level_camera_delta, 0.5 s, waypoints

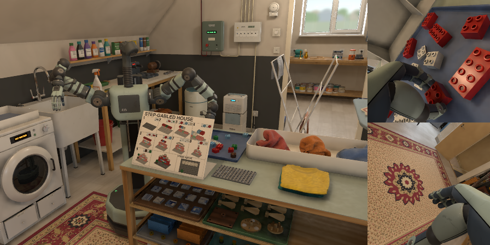R -708 410 1581, 0 100 0, 11 0 -99, 81, tips 13 -10 103, 18 89 104, 3 90 105, -11 90 102. L 118 676 1751, -1 100 0, 51 0 86, 28, tips 12 -18 104, 20 -59 106, 5 -59 105, -8 -36 47. Base. Camera 701, -1 31 95, 100 2 0

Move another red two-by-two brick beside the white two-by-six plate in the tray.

R500500500500500500500 L500500500500500500512t500507500i500492500m500493500r500500502 B500500500
